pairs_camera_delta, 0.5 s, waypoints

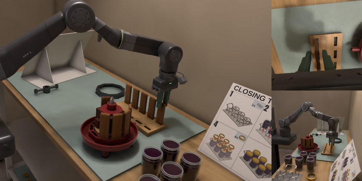R 112 58 1076, -11 91 41, -75 20 -63, 28. Base. Camera 600, 10 -91 -40

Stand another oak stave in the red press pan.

position x=+0 y=-1 z=-1 grip=-28 | base forward=+0 left=+0 turn_left=+0.0
